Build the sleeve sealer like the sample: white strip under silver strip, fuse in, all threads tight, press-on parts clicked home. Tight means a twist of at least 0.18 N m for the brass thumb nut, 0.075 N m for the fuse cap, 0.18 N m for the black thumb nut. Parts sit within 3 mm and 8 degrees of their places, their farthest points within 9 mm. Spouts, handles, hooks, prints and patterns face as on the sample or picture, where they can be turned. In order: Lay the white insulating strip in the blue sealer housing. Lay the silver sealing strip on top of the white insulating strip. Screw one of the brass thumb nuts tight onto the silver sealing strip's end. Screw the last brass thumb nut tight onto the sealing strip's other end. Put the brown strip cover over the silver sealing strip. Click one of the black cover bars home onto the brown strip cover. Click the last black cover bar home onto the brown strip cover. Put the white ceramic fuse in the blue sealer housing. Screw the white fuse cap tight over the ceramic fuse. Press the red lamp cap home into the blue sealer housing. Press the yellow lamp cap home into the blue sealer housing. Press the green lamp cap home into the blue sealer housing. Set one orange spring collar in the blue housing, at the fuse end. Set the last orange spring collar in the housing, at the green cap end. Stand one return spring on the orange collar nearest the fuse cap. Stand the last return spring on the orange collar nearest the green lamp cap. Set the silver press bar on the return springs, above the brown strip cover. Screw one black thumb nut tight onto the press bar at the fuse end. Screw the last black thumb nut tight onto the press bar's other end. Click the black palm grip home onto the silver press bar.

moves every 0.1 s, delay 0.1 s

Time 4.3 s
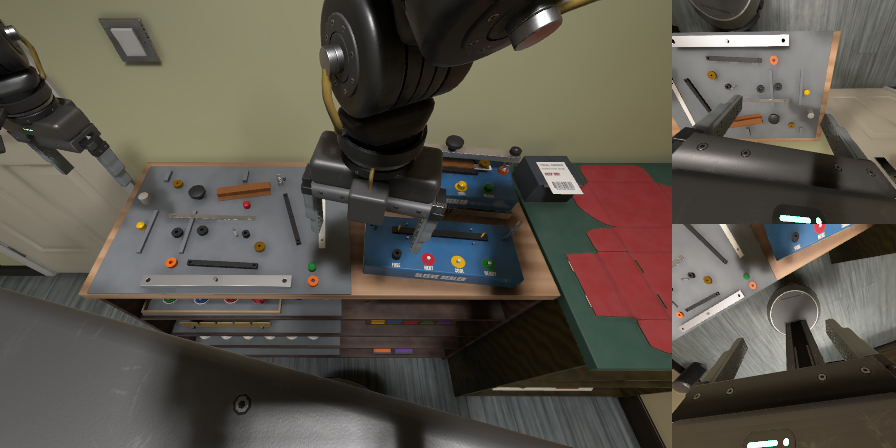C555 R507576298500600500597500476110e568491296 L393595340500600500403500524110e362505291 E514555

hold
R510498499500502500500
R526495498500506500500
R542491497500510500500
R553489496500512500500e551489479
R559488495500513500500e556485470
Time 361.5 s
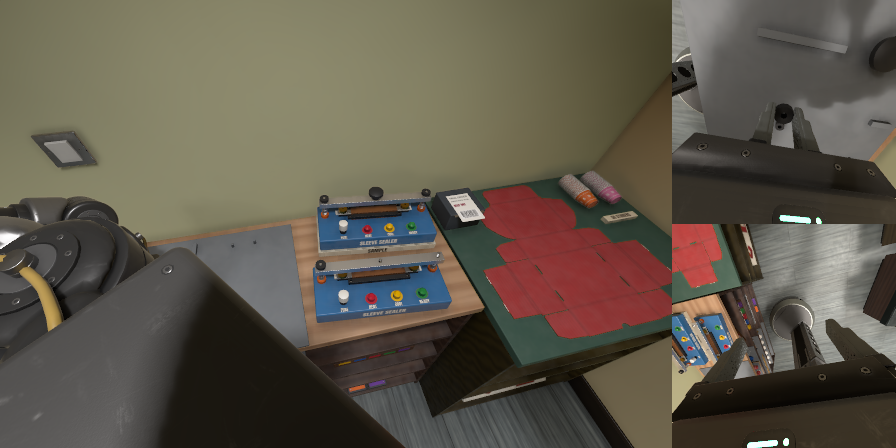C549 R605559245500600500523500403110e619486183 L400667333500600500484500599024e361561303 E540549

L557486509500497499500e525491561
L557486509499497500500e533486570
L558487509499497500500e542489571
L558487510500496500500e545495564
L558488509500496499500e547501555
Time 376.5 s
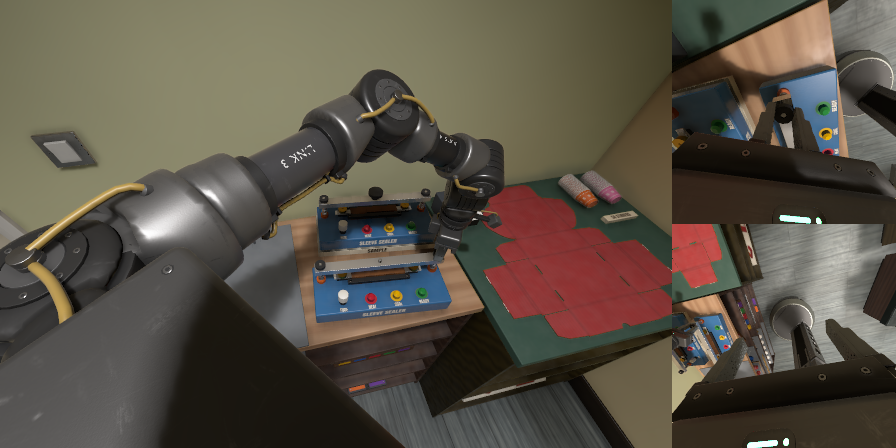C549 R605559245500600500523500403110e619486183 L565656360500600500445500417024e512554348 E540549

L497499500501556500500
L497499500500537501500
L498498500500515501500
hold
hold
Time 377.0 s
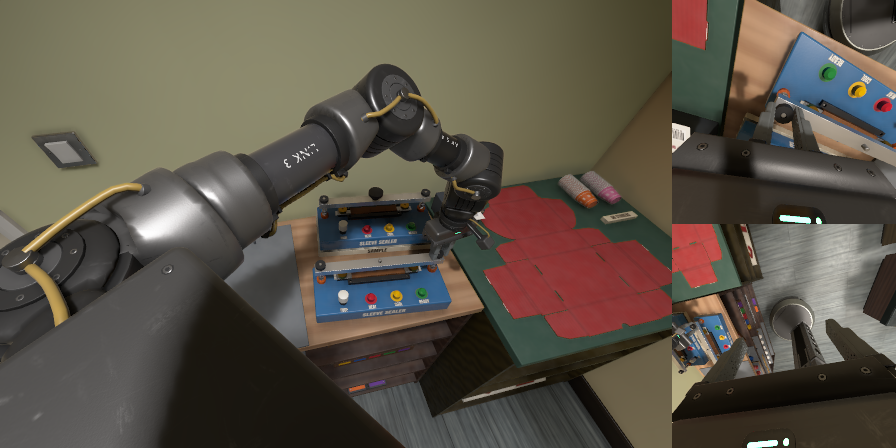C549 R605560245500600500523500403110e619486183 L564657360500600500406500466024e512552348 E540549

hold
L499499500500500500500
hold
hold
hold
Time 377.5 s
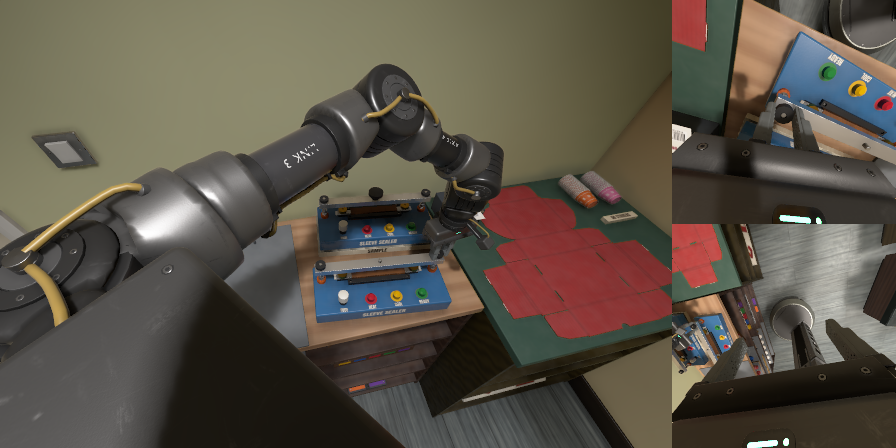C549 R605560245500600500523500403110e619486183 L565657360500600500406500467024e513553347 E540549

L499499500500499500511
hold
hold
hold
L500500500500491500500
L500500500501469500500e495512504
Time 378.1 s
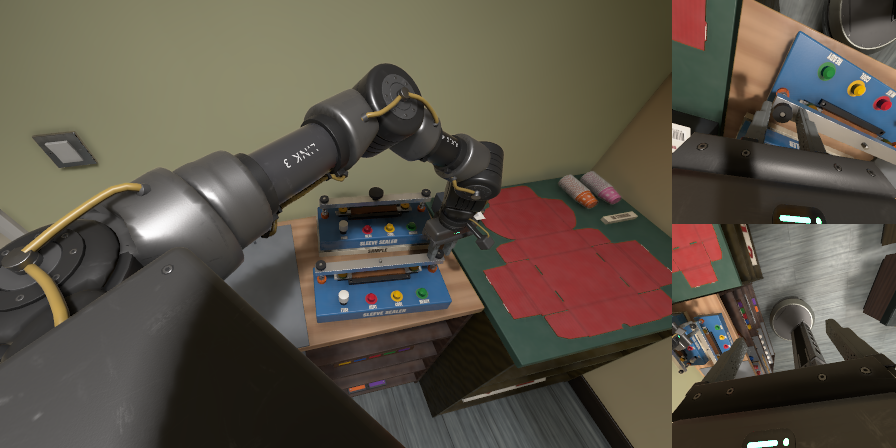C549 R605560245500600500523500403110e619486183 L565656360500600500407500463035e513553348 E540549

L499500501500450500500
L498500501500441500500
L499499500500440500500
L500499500500440500500
L500500499500441500500
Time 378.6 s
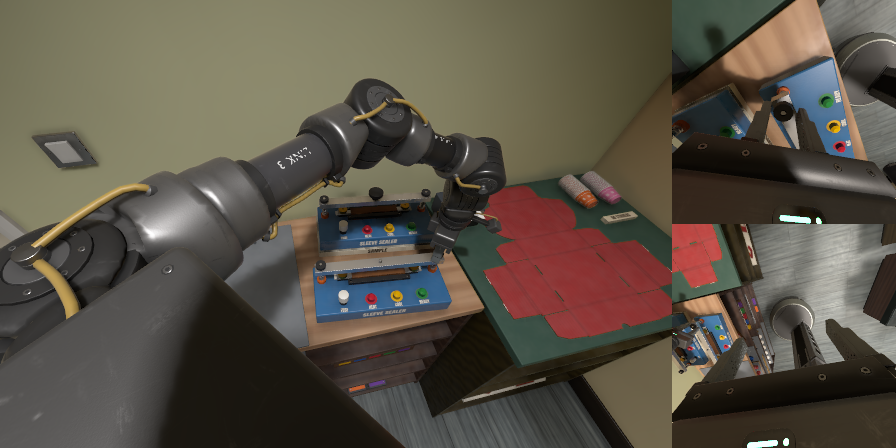C549 R605560245500600500523500403110e620486183 L564656360500600500467500406035e510560349 E540549

L500500499500440500500
L500500500500440500500
L499500501500440500500e499506500
L499500500500440500500e500501500
L500500500500440500500e501498499
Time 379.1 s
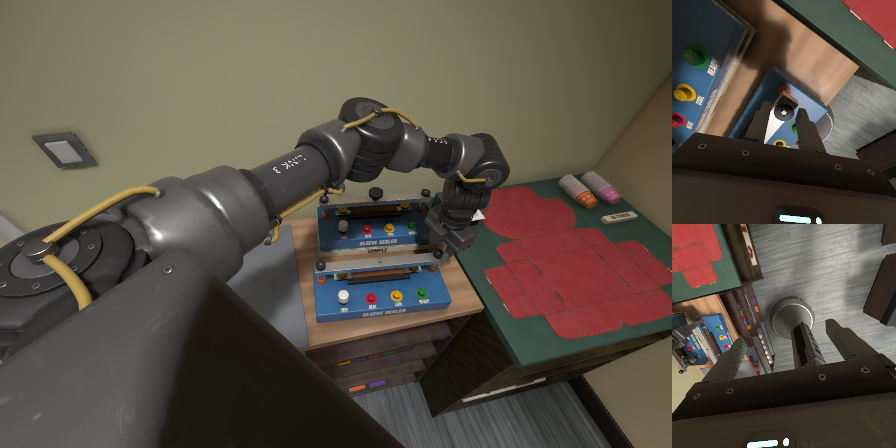C549 R605559245500600500523500403110e619486183 L564656360500600500565500424035e509564350 E540549

L500500500500440500500e501498499
L500500500500441500500e500499499
L500500500500441500500e499500499
L500500500500440500500e500499500
L500500500500440500500e501499500
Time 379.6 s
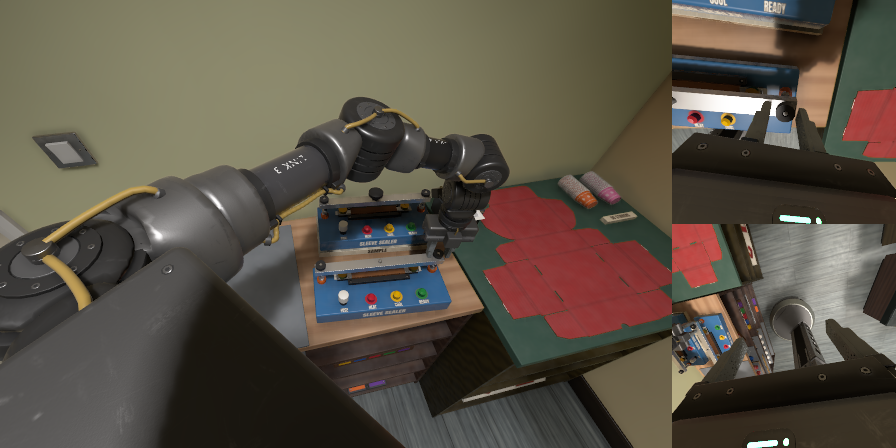C549 R605560245500600500523500403110e619487183 L564657360500600500598500518035e509565350 E540549

L500499499500441500500
L500499500500440500500e499500499
L499500500500439500500e499499500
L500500500500440500500e499498500
L500500499500441499500e499500502
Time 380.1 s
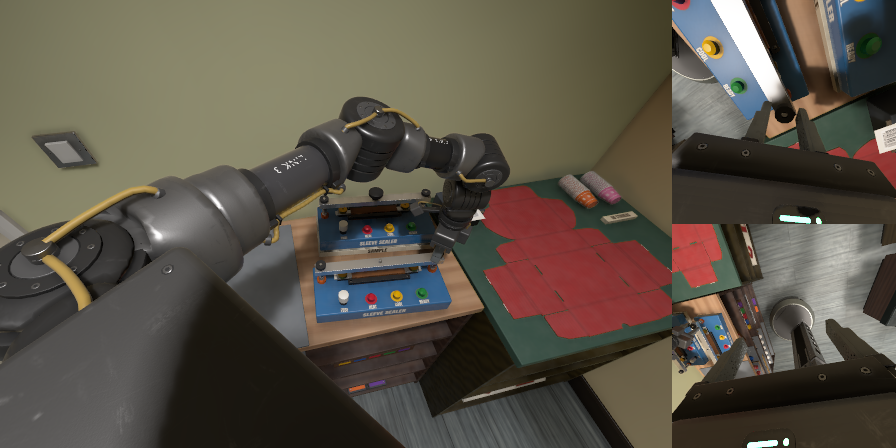C549 R605559245500600500523500403110e619486183 L564656360500600500533500594035e509564350 E540549

L500500500500440500500e500499499
L500499500500439500500e500499499
L500500500500440500500e500502499
L500500500500441500500
L500500500500449500500
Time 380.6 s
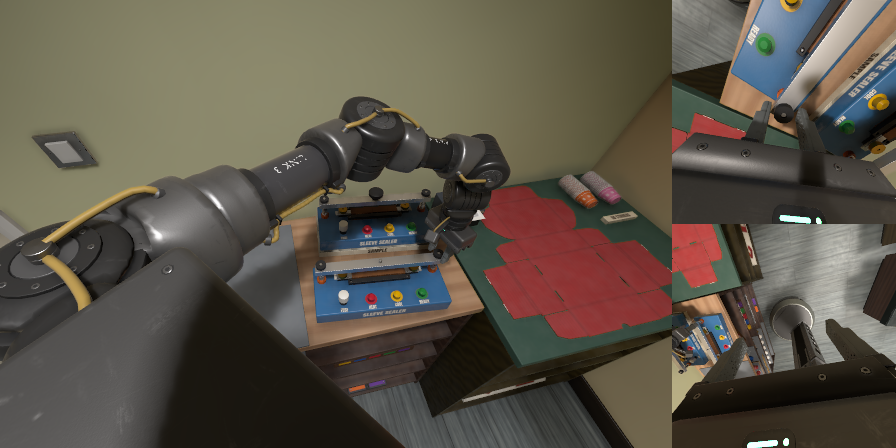C549 R605560245500600500523500403110e619486183 L564656360500600500435500576035e509565349 E540549

L499501500500470500500
L499501501
hold
hold
L500500499500500500487
